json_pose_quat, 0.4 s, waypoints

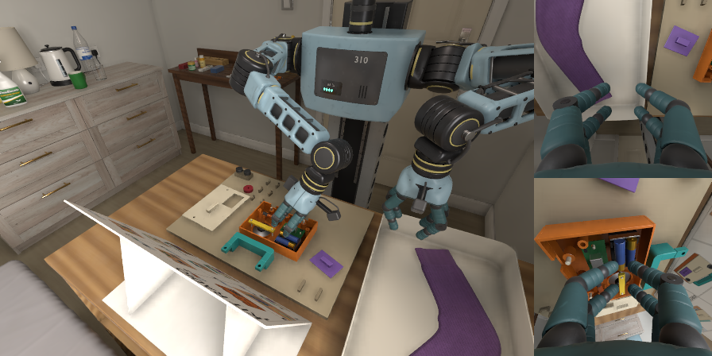R 499 7 69, 23 -38 -89, 97 0 25, 11, tips 19 -13 131, 19 14 131, -19 15 131, -19 -14 131. L 441 264 155, -3 0 -100, 0 -100 0, 32, tips 19 24 131, 19 -24 131, -19 -24 131, -19 24 131. Base. Camera 914 242 563, -67 -45 -59, -53 85 -4
{"right": {"position": [0.499, 0.007, 0.069], "rotation": [0.225, 0.705, 0.671, -0.048], "gripper": 0.011, "thumb": [0.019, -0.013, 0.131], "index": [0.019, 0.014, 0.131], "middle": [-0.019, 0.015, 0.131], "ring": [-0.019, -0.014, 0.131]}, "left": {"position": [0.441, 0.264, 0.155], "rotation": [0.000, -1.000, 0.002, 0.017], "gripper": 0.032, "thumb": [0.019, 0.024, 0.131], "index": [0.019, -0.024, 0.131], "middle": [-0.019, -0.024, 0.131], "ring": [-0.019, 0.024, 0.131]}, "base": [0.000, 0.000, 0.000]}

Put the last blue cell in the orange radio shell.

{"right": {"position": [0.501, 0.008, 0.070], "rotation": [0.149, 0.696, 0.692, -0.121], "gripper": 0.000, "thumb": [0.019, -0.007, 0.131], "index": [0.019, 0.008, 0.131], "middle": [-0.019, 0.009, 0.131], "ring": [-0.019, -0.006, 0.131]}, "left": {"gripper": 0.033, "index": [0.019, -0.025, 0.131], "middle": [-0.019, -0.025, 0.131], "ring": [-0.019, 0.025, 0.131]}}
